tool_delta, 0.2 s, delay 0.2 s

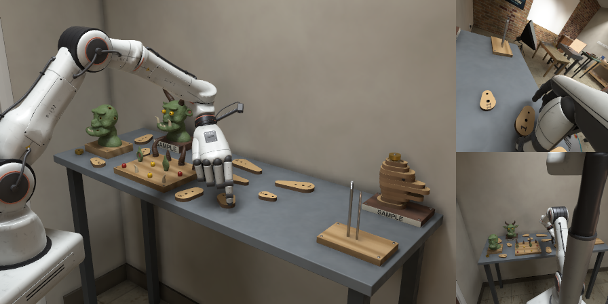R -12 613 1345, 14 99 0, 13 -2 -99, 70, tips 22 4 176, 22 128 178, 9 62 106, -14 57 94, -30 56 85. Base. Camera 1513, 0 35 94, 100 1 0

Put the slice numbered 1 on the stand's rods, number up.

R498500510500500500501t500500500i500500500m500500500r500500500l501500499
